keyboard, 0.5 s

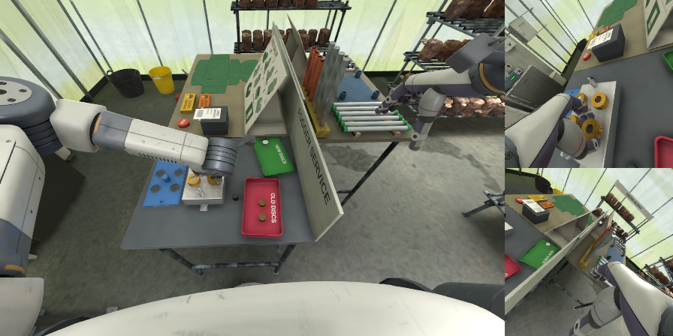R 307 245 306, 0 100 0, -10 0 99, 96, tips 15 -12 123, 21 106 124, 4 106 125, -13 107 122, -28 104 102. L -127 488 344, 0 100 0, 67 0 -74, 34, tips 15 -22 124, 24 -70 125, 6 -71 125, -10 -43 56, -22 -41 51. Base. Head -6 52. Camera 556, 0 79 61, 100 0 0

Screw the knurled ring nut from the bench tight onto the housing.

L> f1 s1 e45 x15
